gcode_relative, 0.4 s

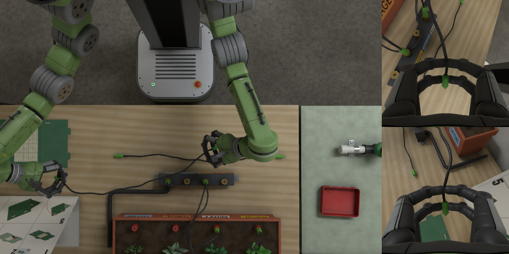R 588 -329 137, 26 59 -76, 94 -35 6, 0, tips 18 -8 130, 18 6 130, -18 11 129, -18 -12 129. L 480 165 124, 11 -57 -81, -93 -34 12, 0, tips 19 7 129, 18 -5 129, -18 -11 129, -18 12 129. Base. Camera 420 132 1183, -2 -2 -100, 0 100 -2

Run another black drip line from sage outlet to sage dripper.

T1 G91 G1 X10.6 Y94.7 Z28.1 A19.3 B-5.4 C-3.9 S0.0
T2 G91 G1 X8.6 Y78.1 Z24.2 A-26.7 B-12.2 C14.9 S0.0
